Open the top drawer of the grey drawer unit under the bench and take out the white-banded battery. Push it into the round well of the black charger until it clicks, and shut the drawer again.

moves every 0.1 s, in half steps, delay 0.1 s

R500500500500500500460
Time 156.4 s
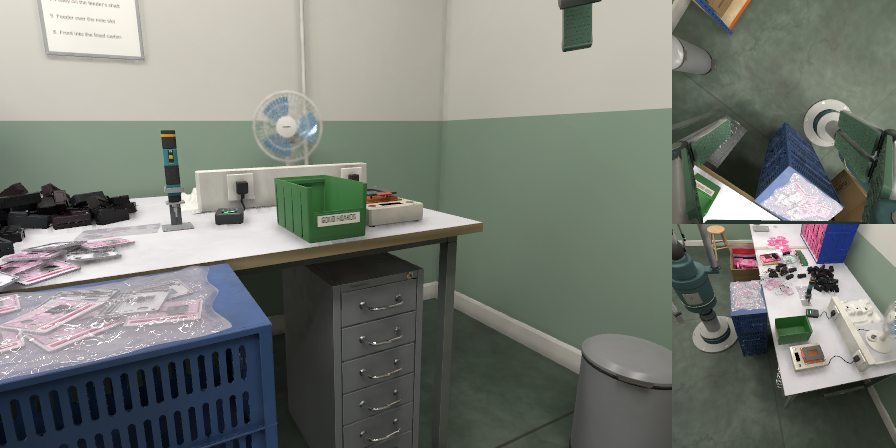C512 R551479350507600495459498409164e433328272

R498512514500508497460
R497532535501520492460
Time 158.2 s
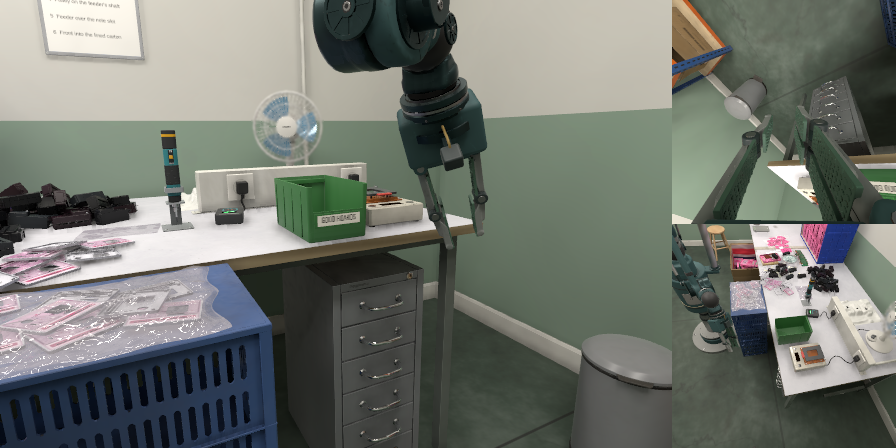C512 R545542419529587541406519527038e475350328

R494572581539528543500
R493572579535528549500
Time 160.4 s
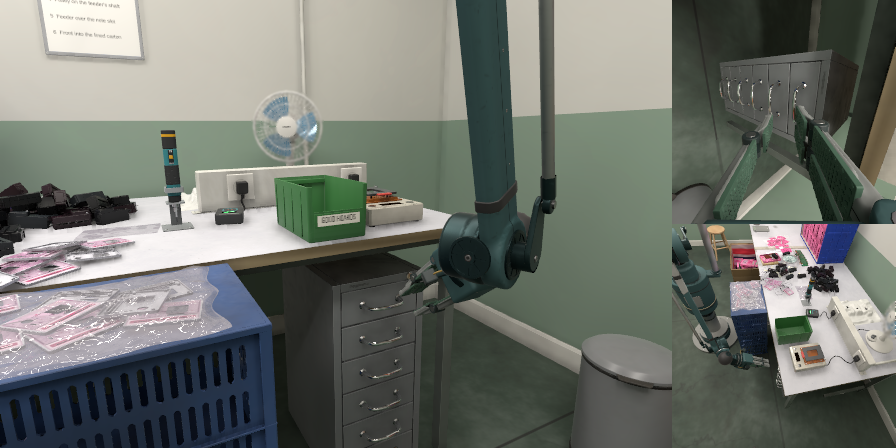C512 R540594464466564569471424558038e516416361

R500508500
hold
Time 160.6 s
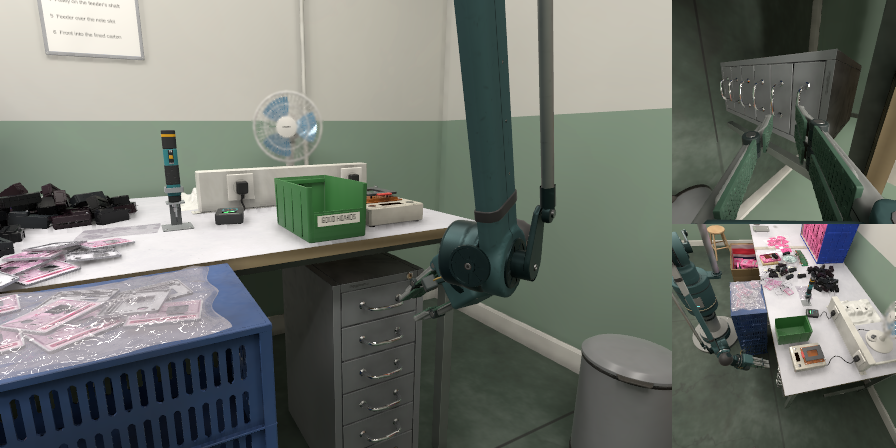C512 R540594464466564569471423558038e517417361

hold
hold
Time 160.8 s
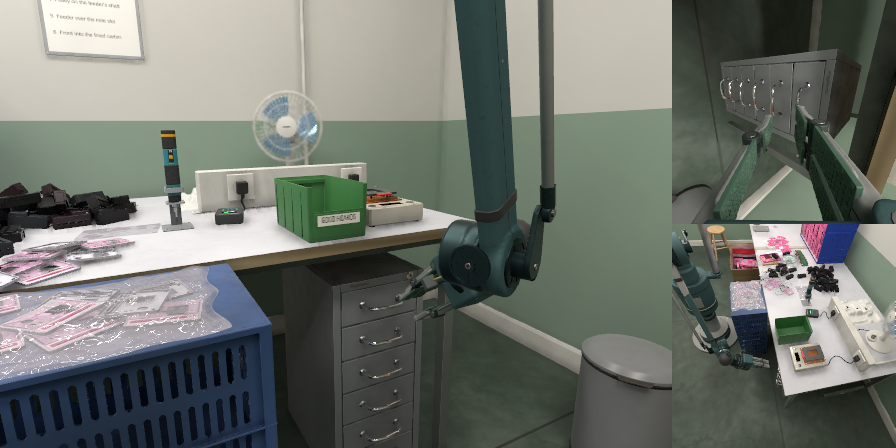C512 R540595464466564569471424558038e517417361

hold
R487506525
R473512554500502500500
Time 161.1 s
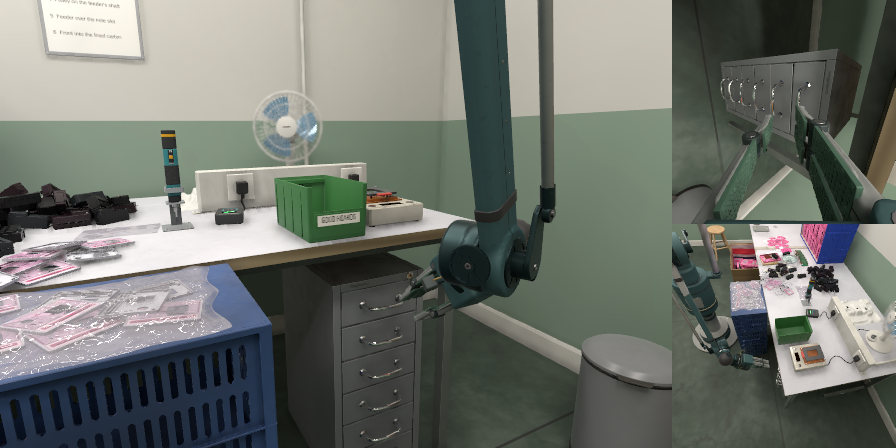C512 R540595464466564569471424558038e516417362

R463522577
R458530583500502500500
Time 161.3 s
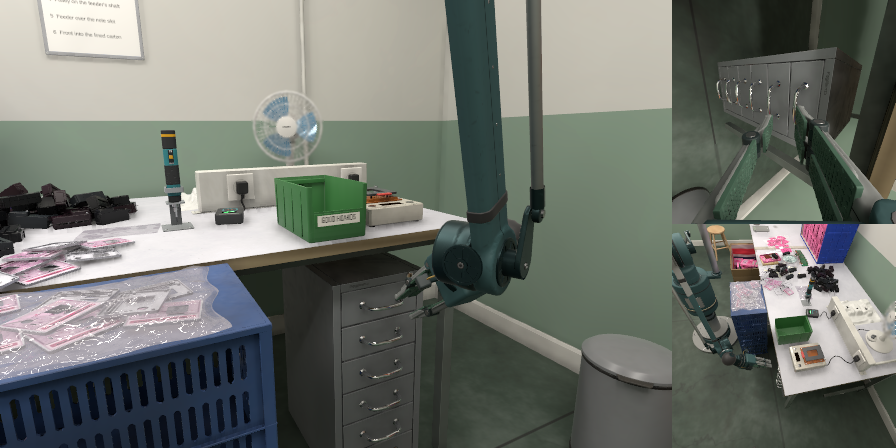C512 R536596471467565569472424558038e513420367

R461542581
R469546565
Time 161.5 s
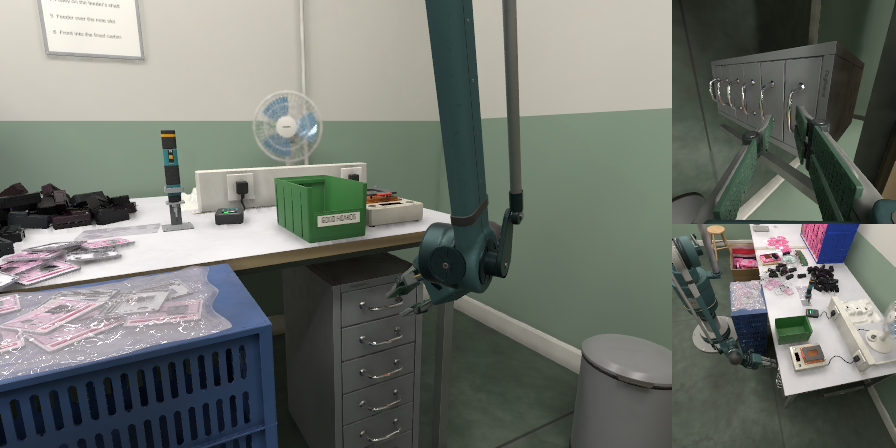C512 R532600481467565568472424558038e510425372

R477542548
R483528531
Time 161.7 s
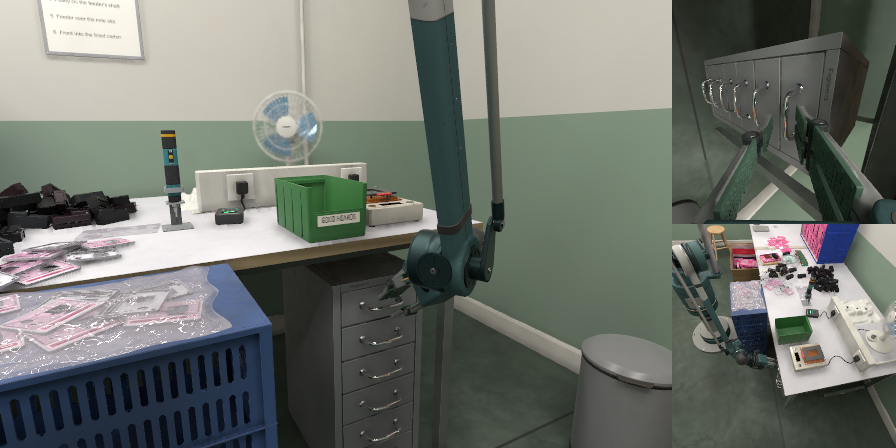C512 R529606488467565568472424558038e508430376

R492514516
hold
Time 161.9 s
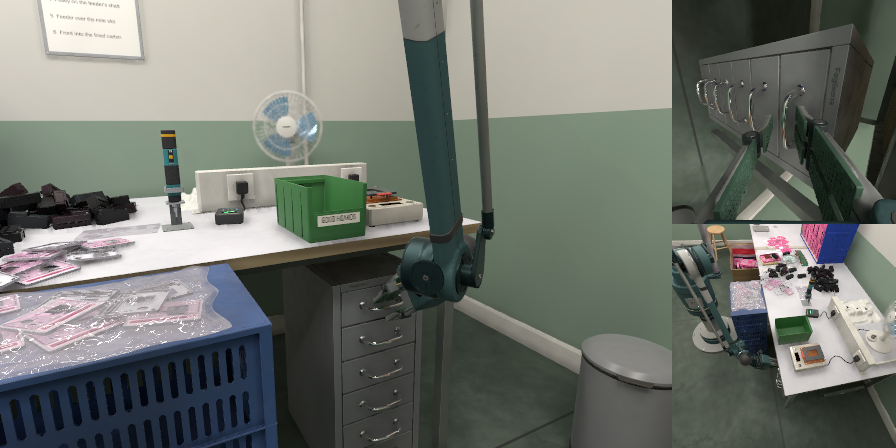C512 R527608490467565569472424558038e508432378

hold
hold
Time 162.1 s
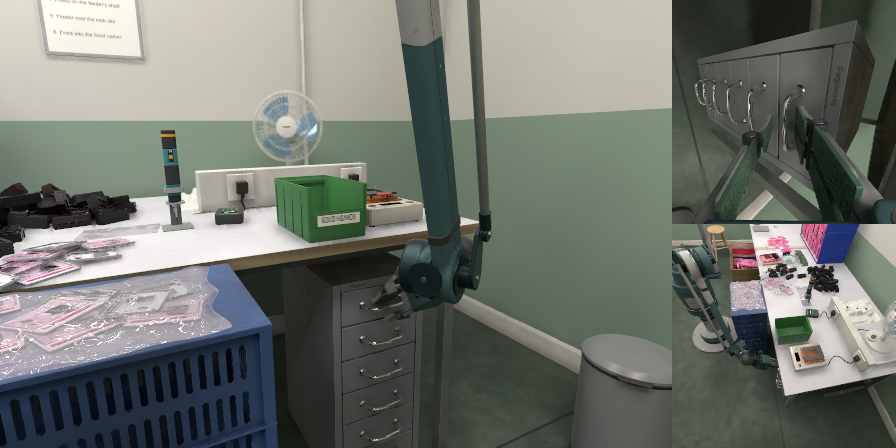C512 R527608491467565569472424558038e508432378

R500502500500502500462
hold
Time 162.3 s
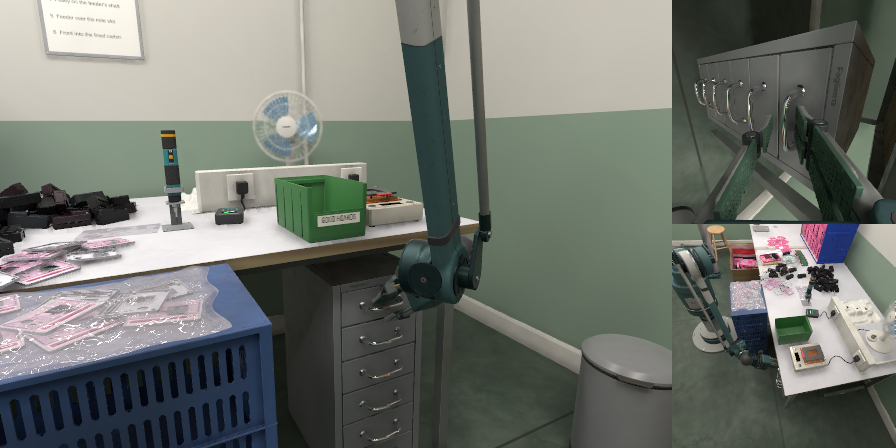C512 R527608491467565569472424558038e507432378

R500500500
hold
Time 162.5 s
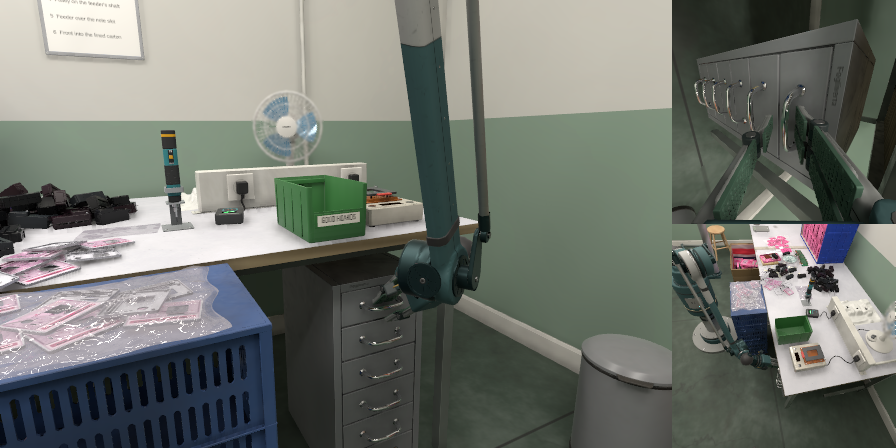C512 R527608491468565569472424558037e507432378

hold
hold
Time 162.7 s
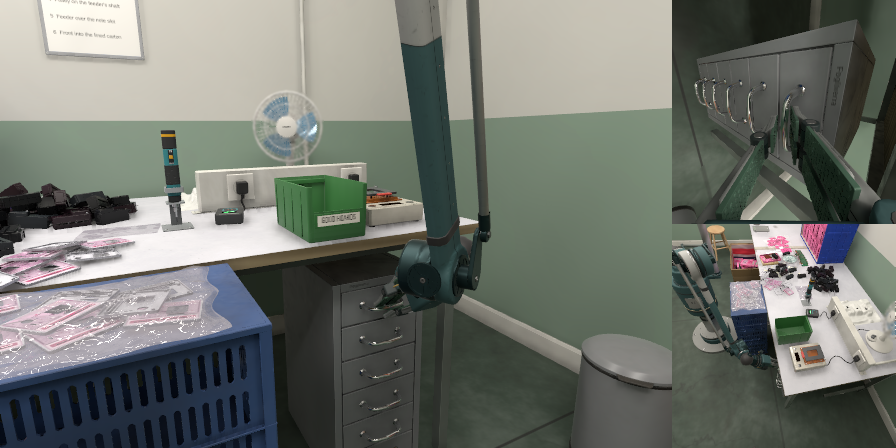C512 R527608491468564569472423558013e507432378

hold
hold
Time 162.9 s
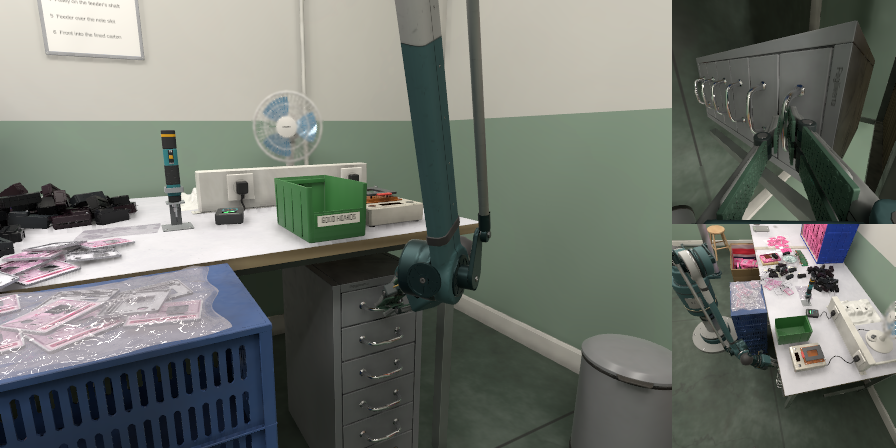C512 R527608491468564569472423558012e507432378

R504502492
R508502481498500501500
R517502464
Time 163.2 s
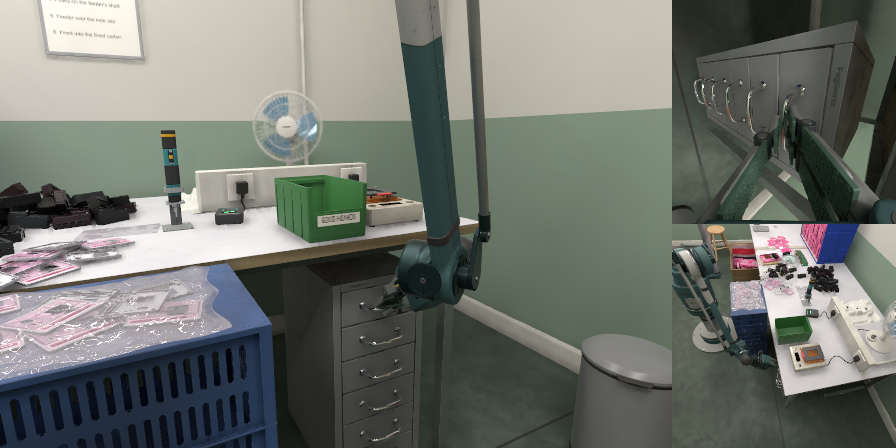C512 R527608490468564569472423558012e508432377

R527502444
R535502427496500501500
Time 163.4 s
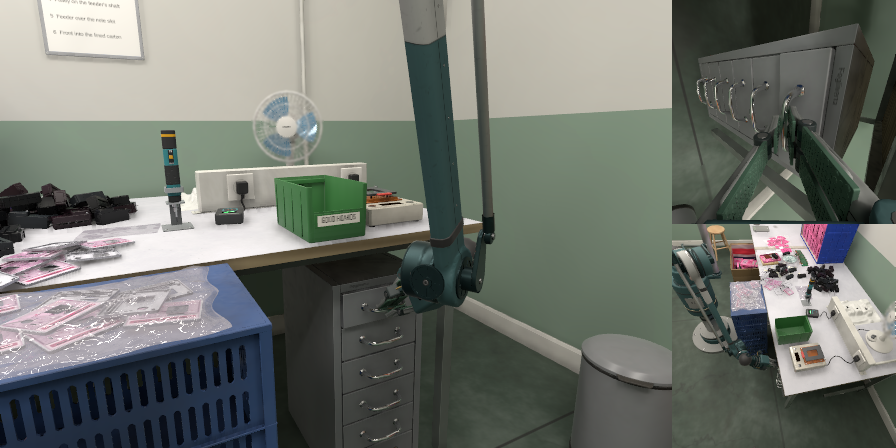C512 R529608486467564570472423557012e511431375

R538500422494500499500
R542500417
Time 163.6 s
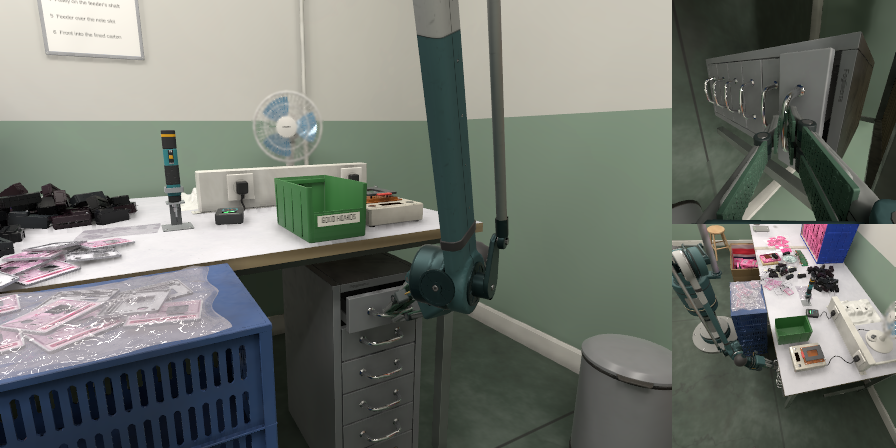C512 R533608478467564570472423557012e515430371

R541500415492500499500
R542500414490500497500
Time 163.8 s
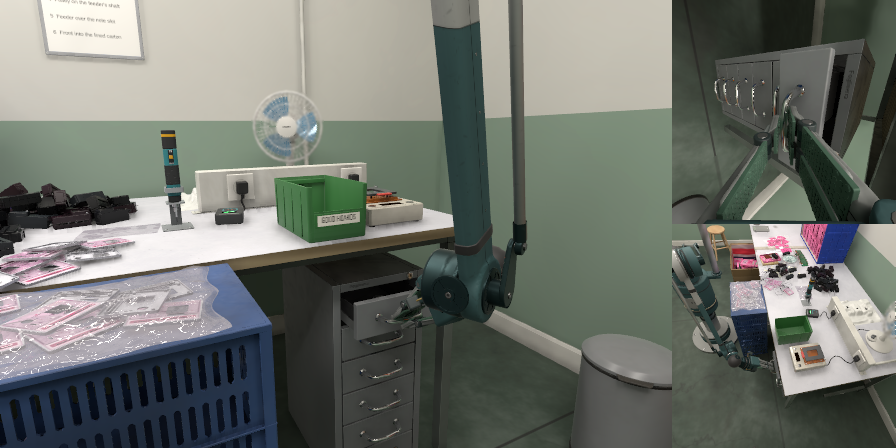C512 R538608469467564569472423558012e519428366

R541500415490500497500
R542500417490502497500
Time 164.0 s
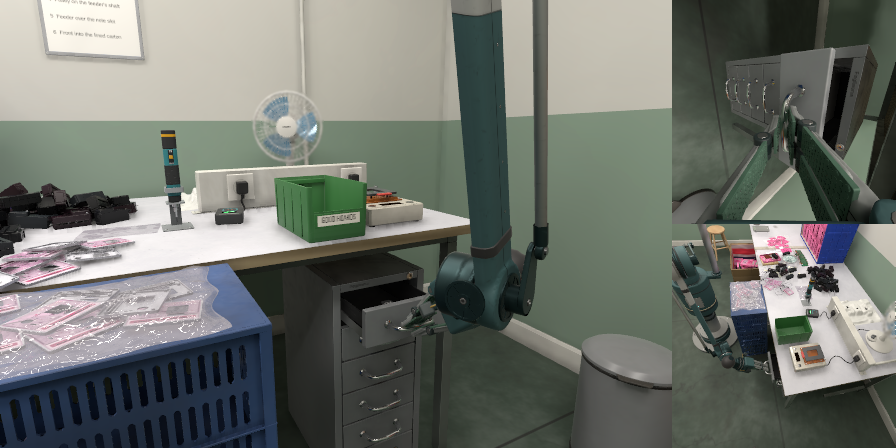C512 R542608459467566568471425559012e523426362

R542500417489502496500
R542500417489502496500
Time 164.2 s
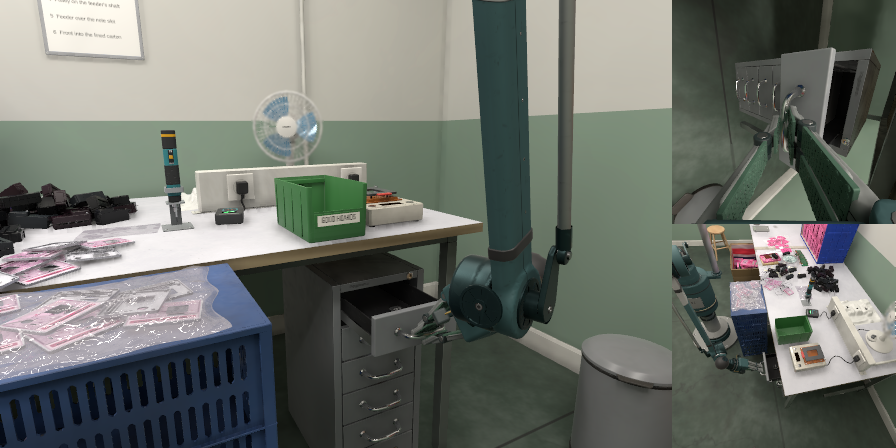C512 R546608450468567567470426561012e526425357

R542500417489502496500
R538500425489500496500
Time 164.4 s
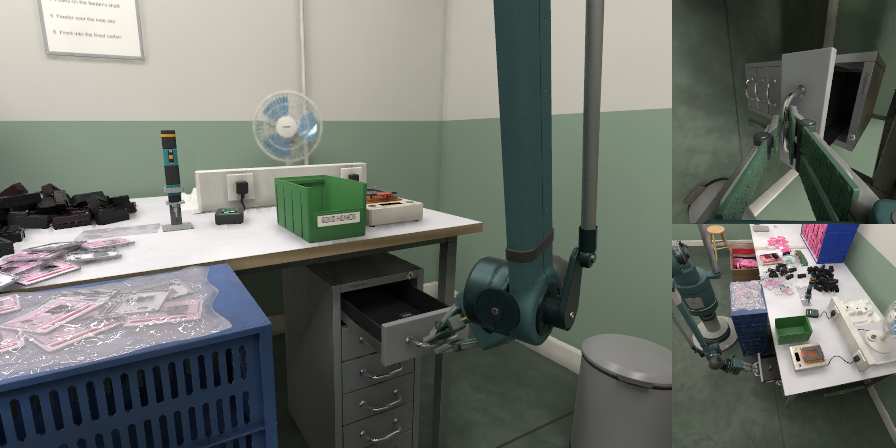C512 R551608441469569565469428562013e529423352

R531500438
R519500460493502498500
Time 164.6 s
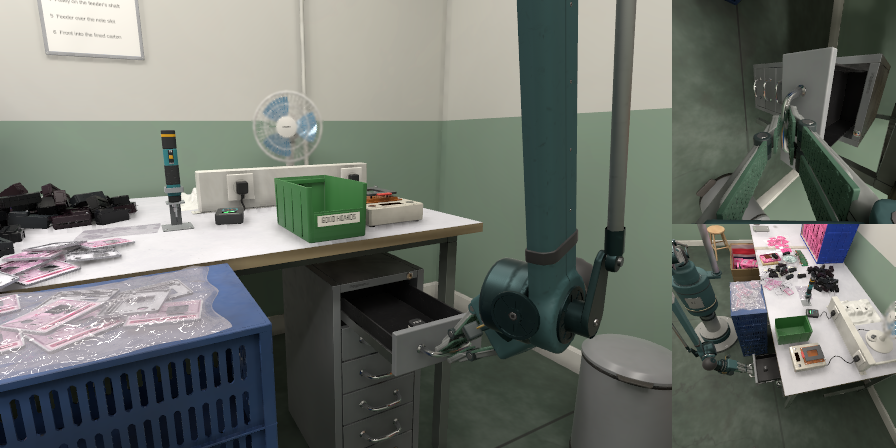C512 R555608433469571563469430564013e532422348

R509500483493502498500
hold
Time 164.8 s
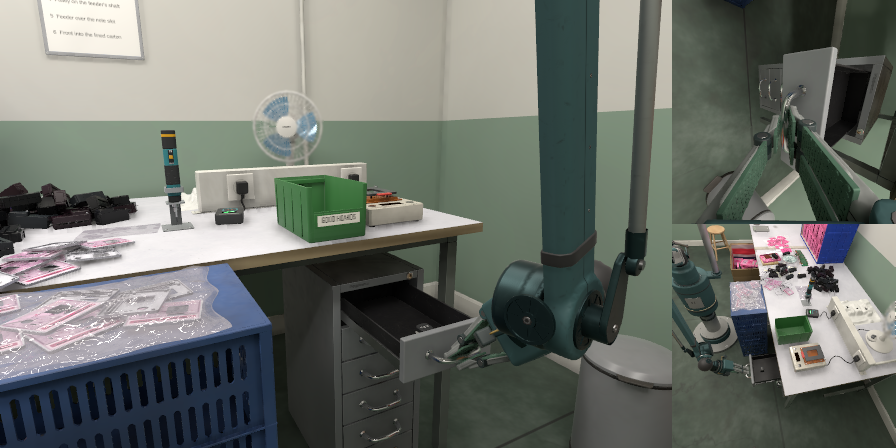C512 R556608430470572563468430564013e532421347

R501500502
hold
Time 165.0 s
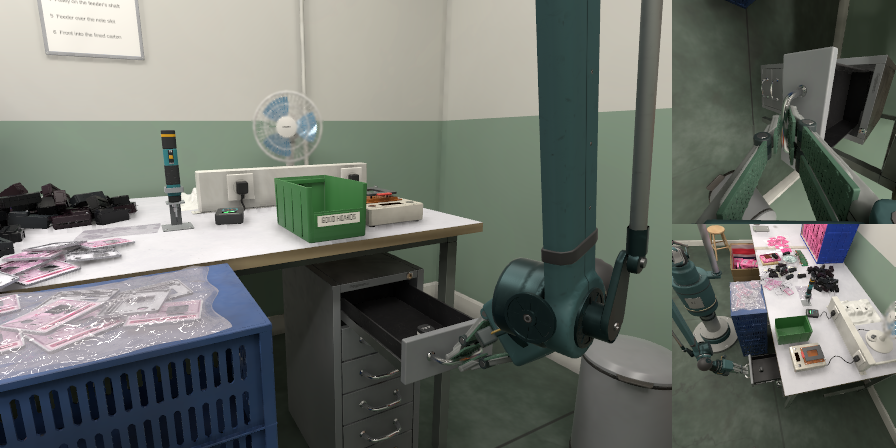C512 R556608429470572562468431565013e532420347

R501500502497500500529
hold
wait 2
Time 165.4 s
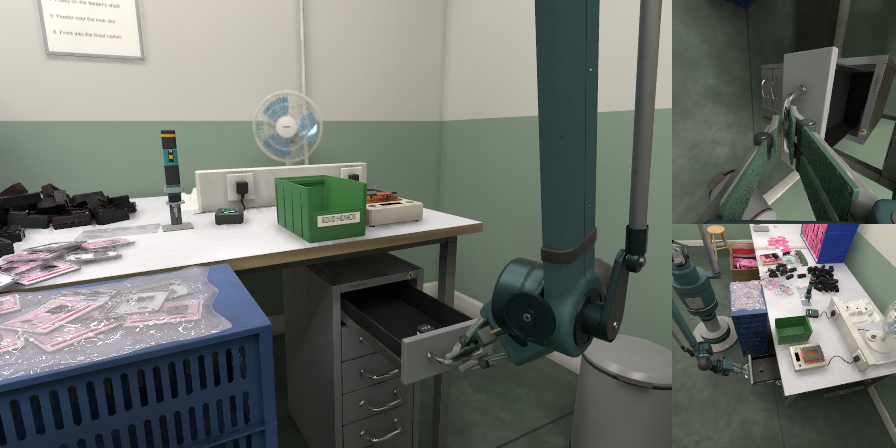C512 R556608429470573562468431565013e532420347

hold
hold
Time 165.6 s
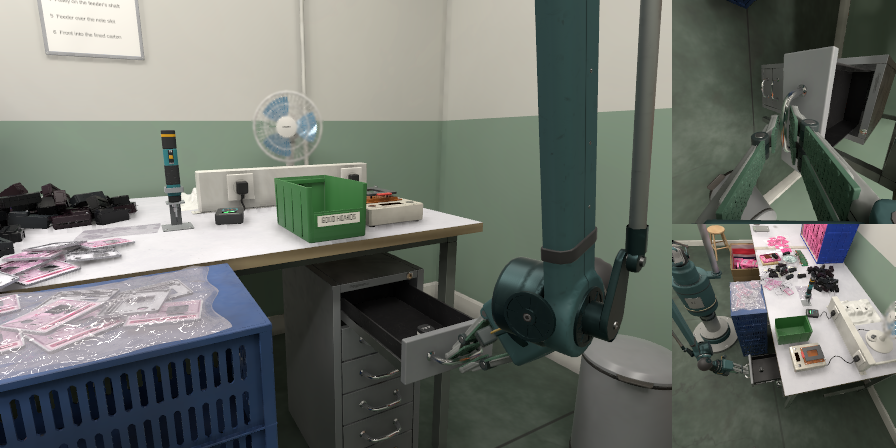C512 R557608430470573562468431565037e532420347

hold
hold
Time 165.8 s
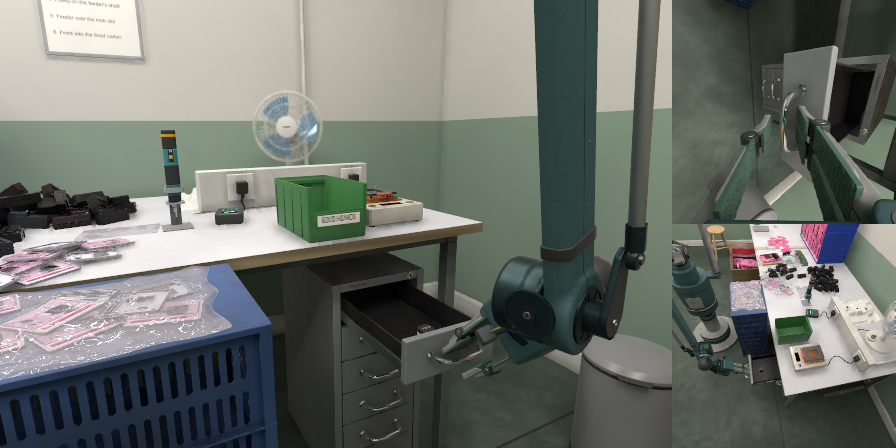C512 R556608430470573561468432566042e531420347

R504490492497502500500
R512470476492504499500
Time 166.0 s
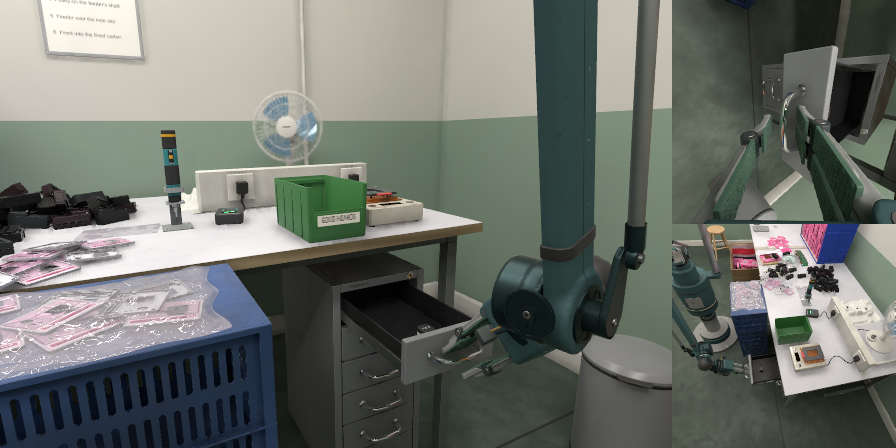C512 R557607429471574561468432567042e531419346

R512454473485514507500
R508450484479532519500
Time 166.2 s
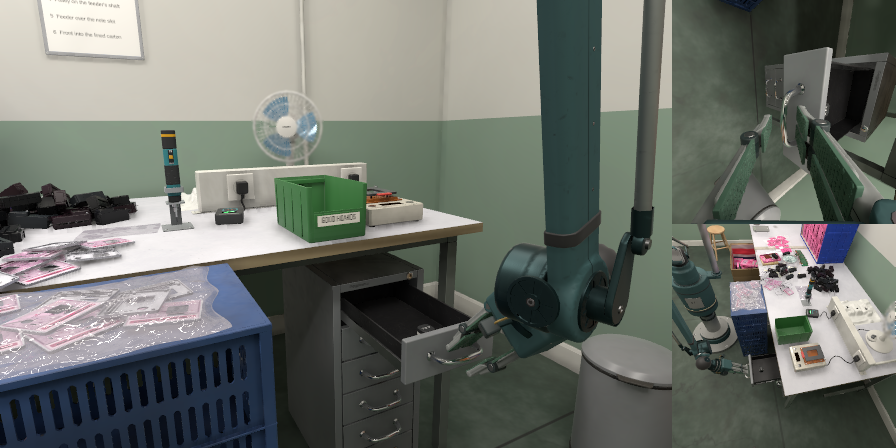C512 R558602426472576558473436571042e529413344

R502452496476544528500
R498456501478548530500
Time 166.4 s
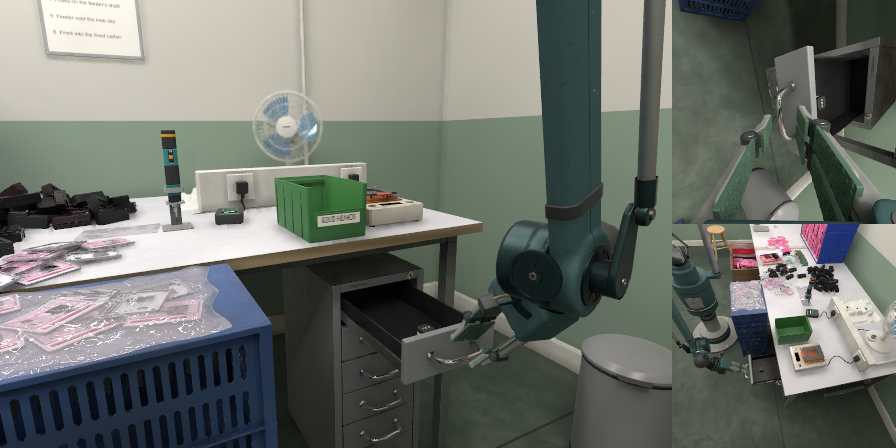C512 R559597425473579555492441580042e525407342

R496460508478550530500
R493462513478552530500
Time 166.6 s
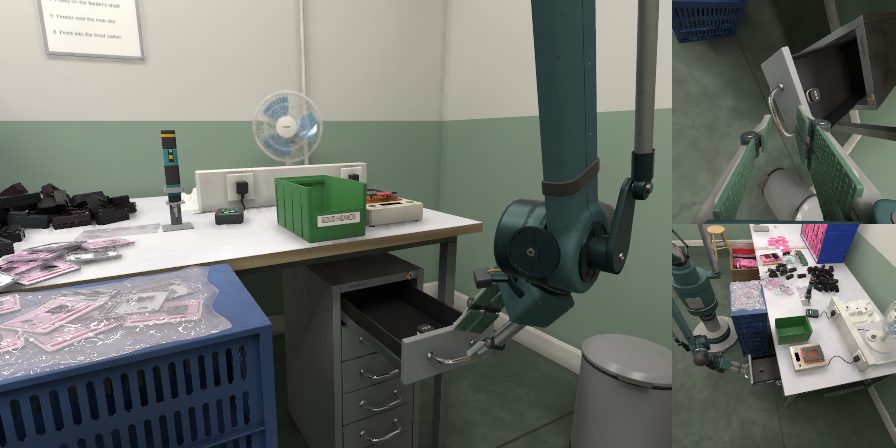C512 R558592426474581553514449585042e522402342

R489468521479552529500
R486470528481552528500
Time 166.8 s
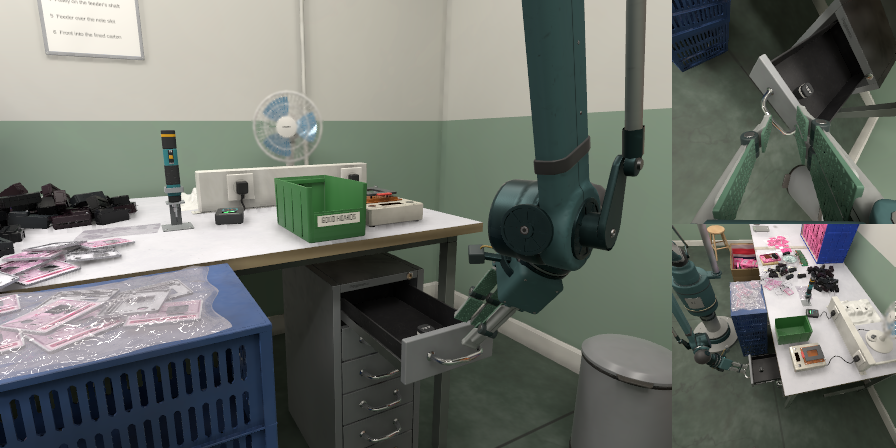C512 R557588428475582551537459584042e518398342

R483474533481552528500
R479478542481552528500
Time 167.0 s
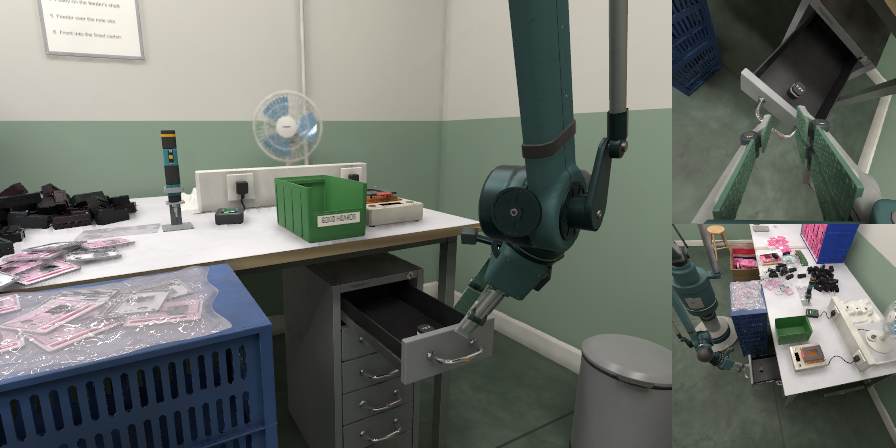C512 R555585432476584549557471577042e514396343

R480482546482552526500
R477484548482552526500
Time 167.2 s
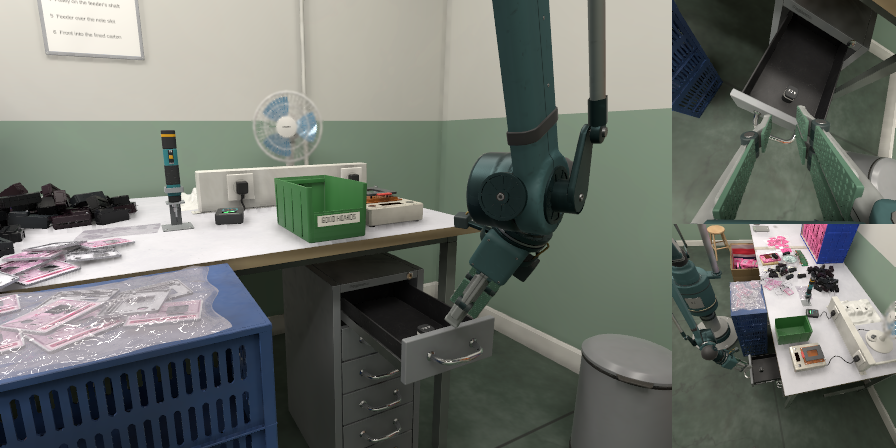C512 R553583437477585547573483566042e510394345

R479484542484546522500
R483490533489536516500
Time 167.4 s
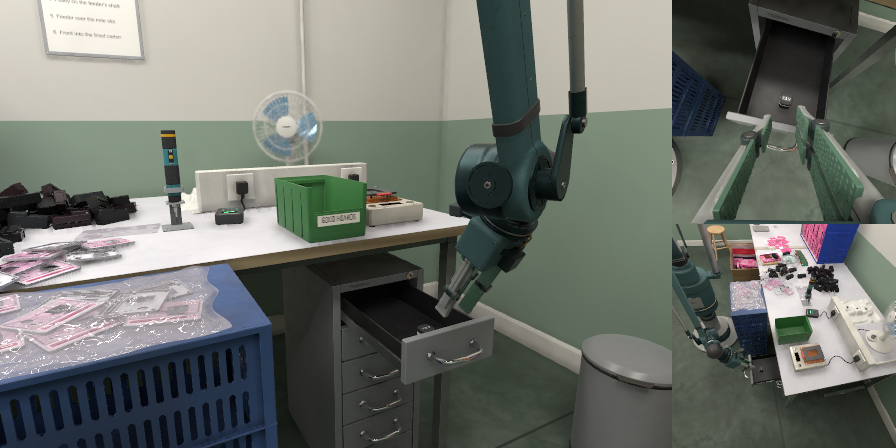C512 R551582442478587545585495552042e507393347

R490492520495522509500
R495498509498510504500
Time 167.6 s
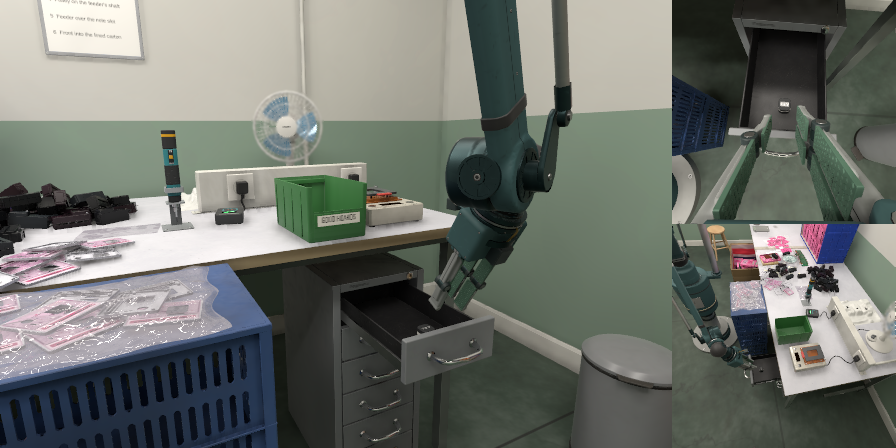C512 R549581444479587544590500544042e505392348

hold
R502500499503500500500
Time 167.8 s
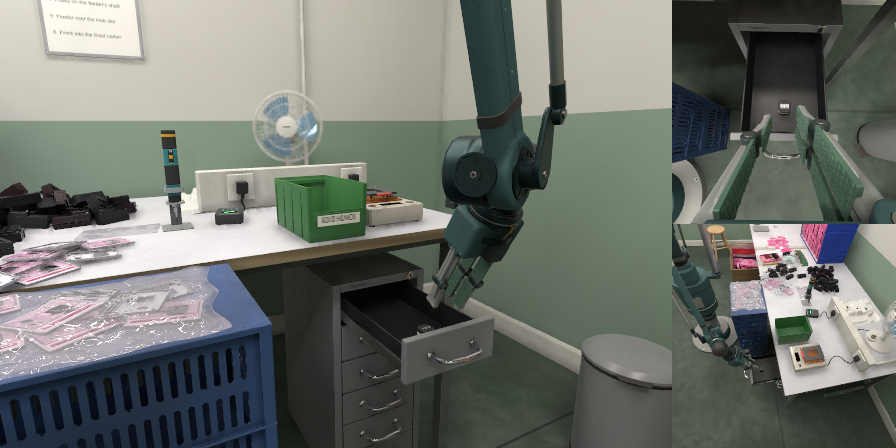C512 R549581444479587544590500543042e505392349

hold
hold
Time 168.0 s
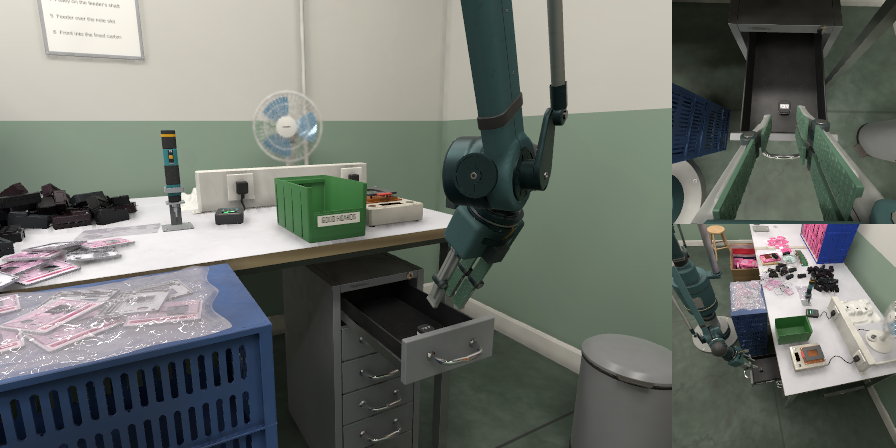C512 R549580444479587545590500543042e505392348

R492522516496500498514
R484544535492500496500
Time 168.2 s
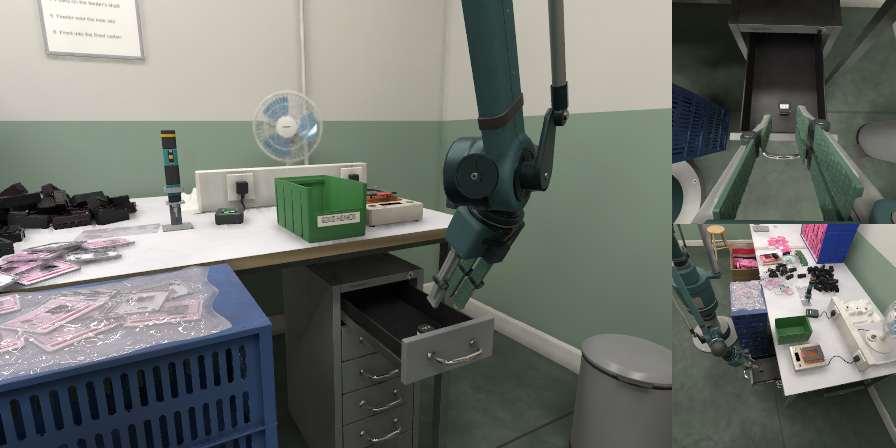C512 R549582445479587544590500543042e505394350

R480566549488500494500
R478574550488500494500
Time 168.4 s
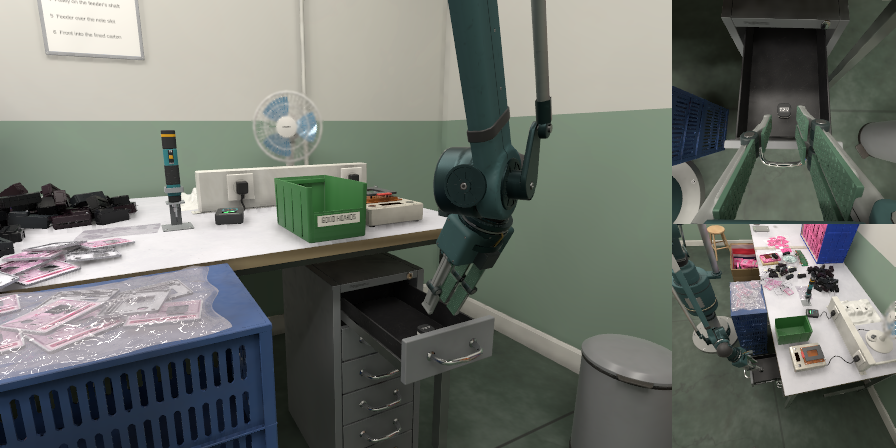C512 R547589450481589540590500543043e505399356

R482580542492500496500
R490572526496500498500
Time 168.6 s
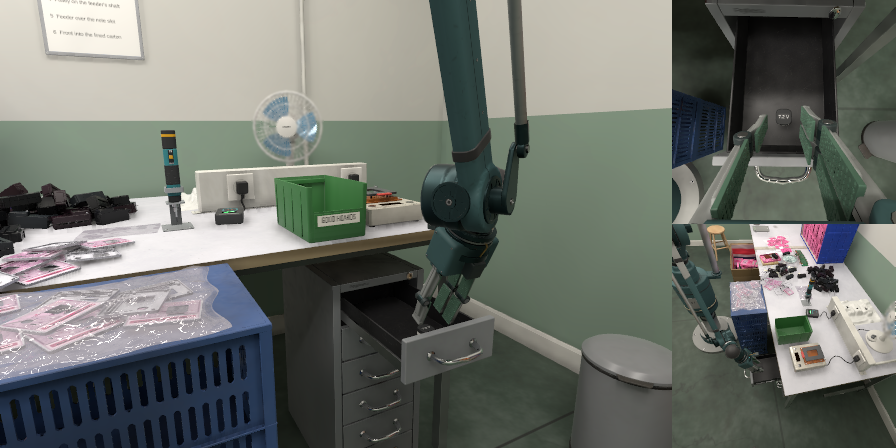C512 R545598455482591537590500543056e505406362

R495558514499500498500
R495542506
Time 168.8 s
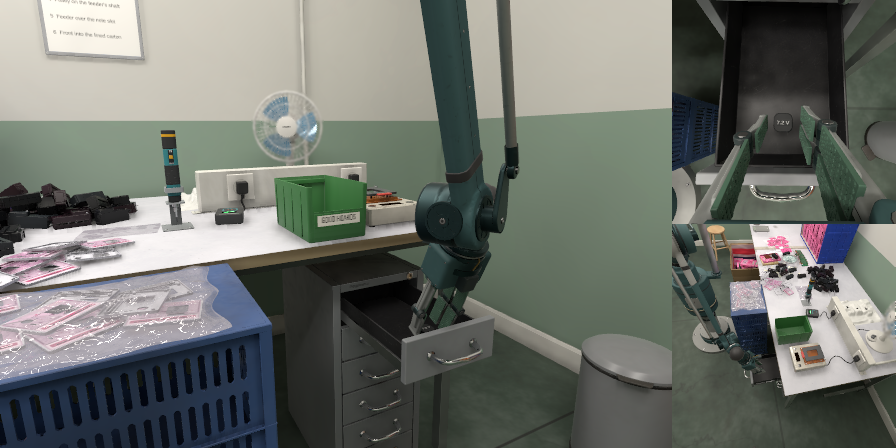C512 R544605457482591537590500543056e506411366

R497520502
R501506502
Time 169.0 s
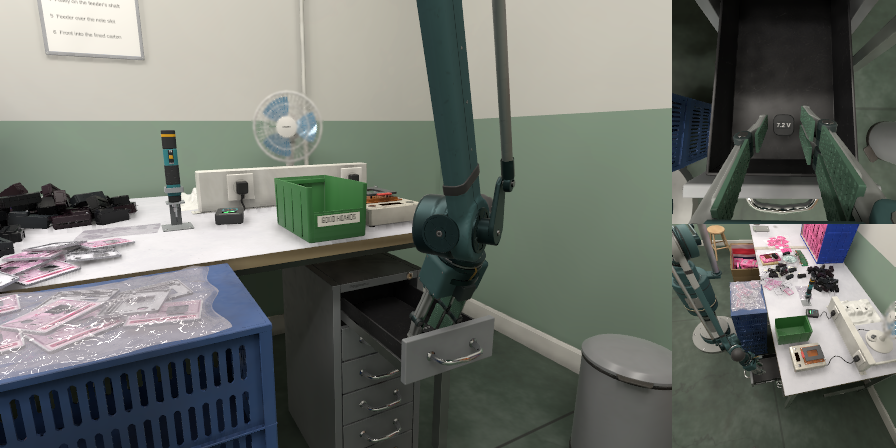C512 R543608458483591537590500543056e507413367

hold
R500500500
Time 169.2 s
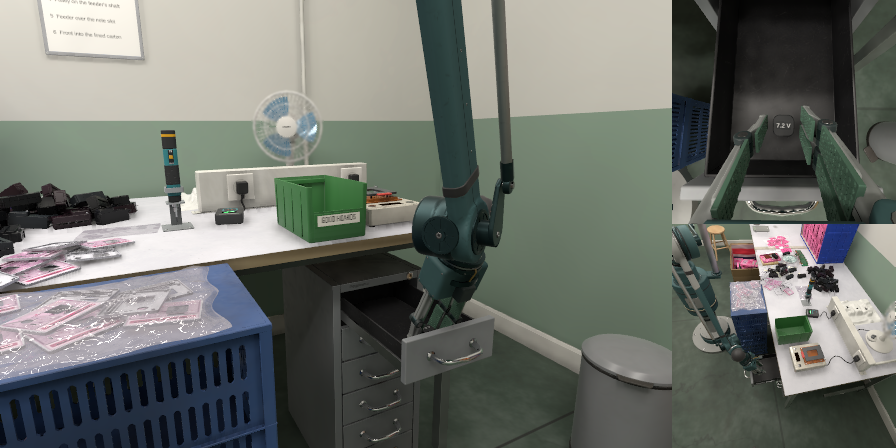C512 R544608458483591537590500543056e507413367

R500498500500500500460
R500500500500500500460
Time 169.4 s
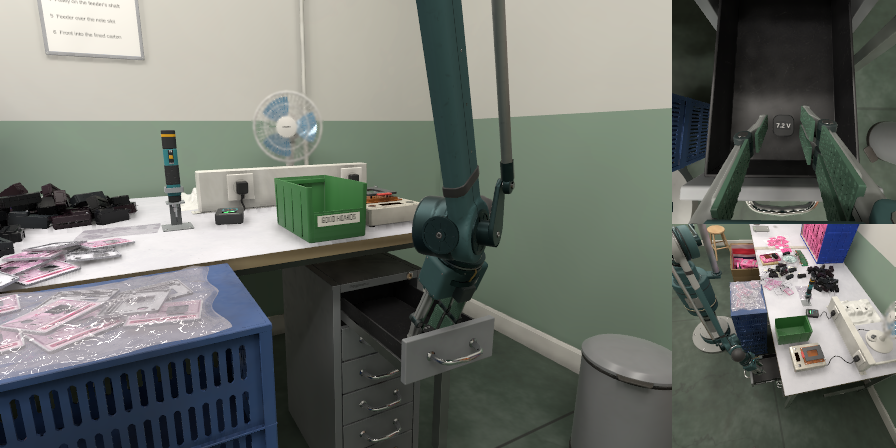C512 R544608458483591537590500543056e507413367

R500500500500500500460
hold
hold
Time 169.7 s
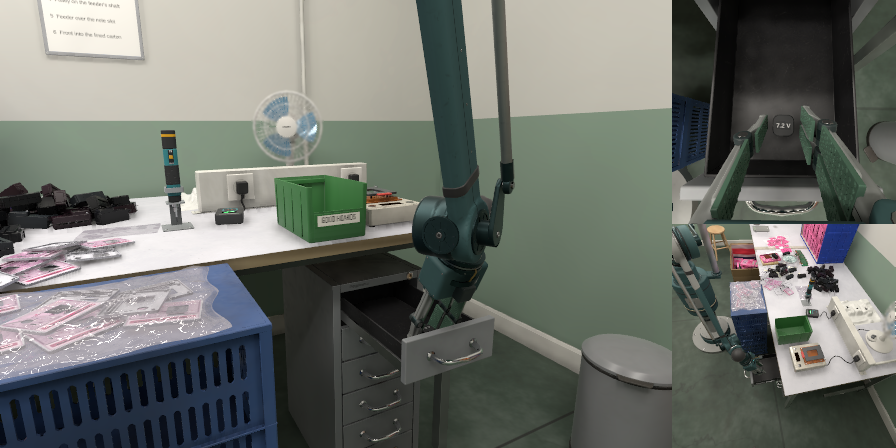C512 R544608458483591537590500543045e507413367

R500500500500500500460
R500500500500500500490
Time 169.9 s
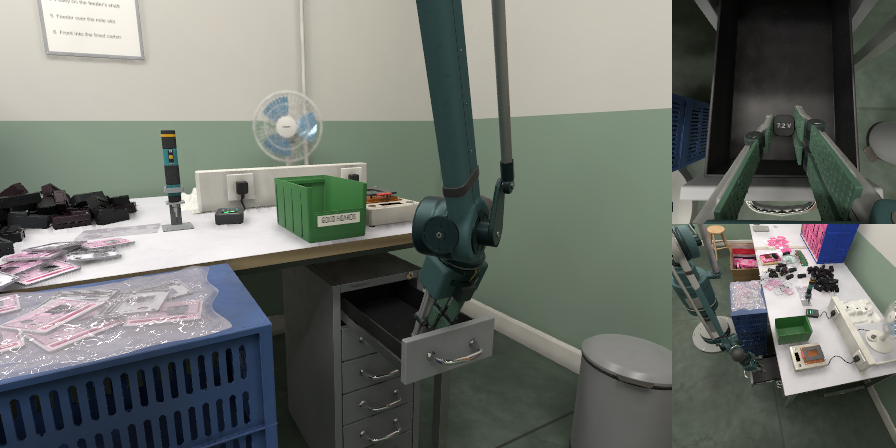C512 R544608458483591537590500543032e507413367

R500500500500500500490
R500496500500500500490
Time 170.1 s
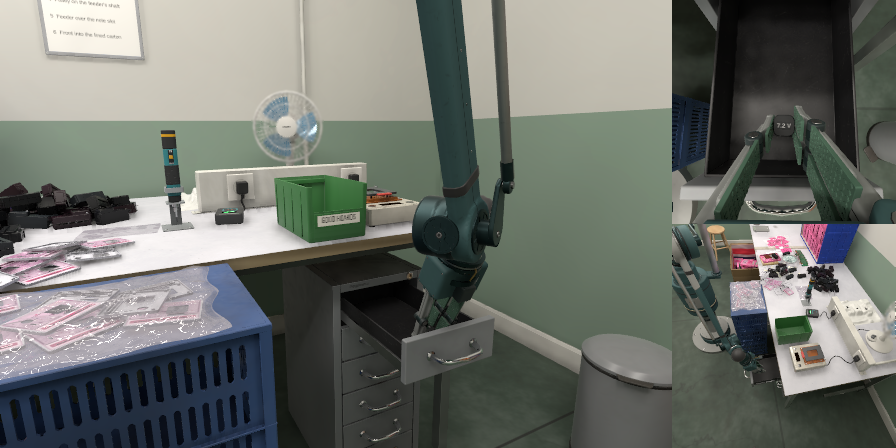C512 R544608458483591537590500543032e507413367

R500474500
R497448500
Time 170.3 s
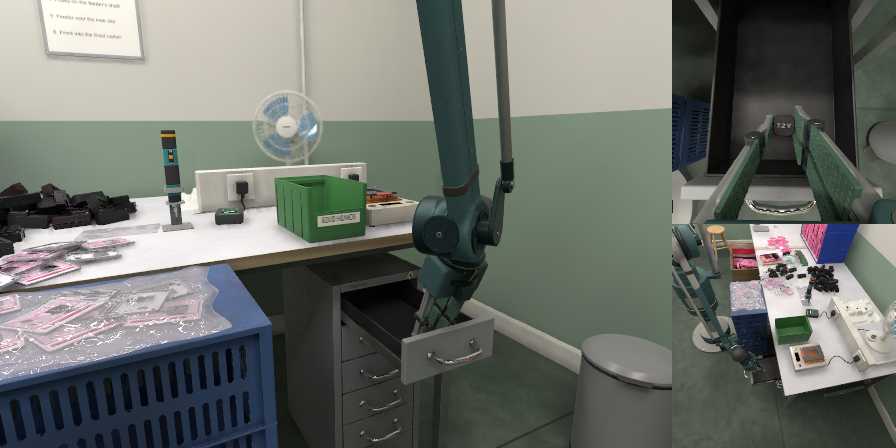C512 R544606458482591537590500543032e506412366

R482424493503500500500
R464414490507500502500
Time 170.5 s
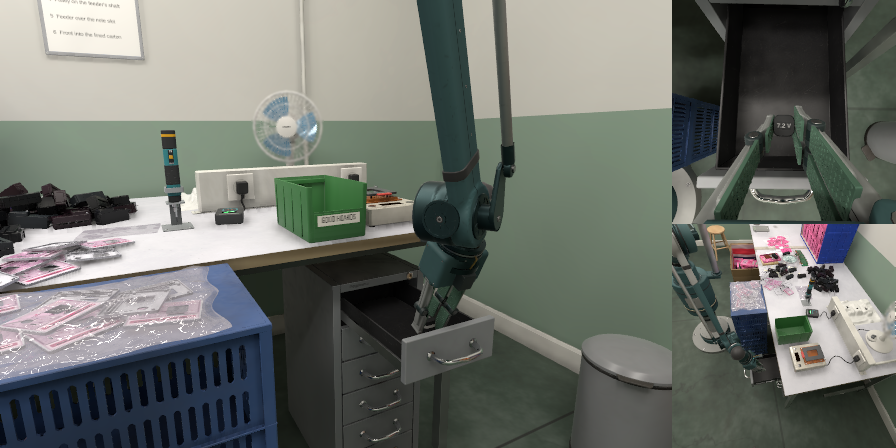C512 R542598457482591537590500543032e503405363

R441416483512500506500
R424428480515500506500
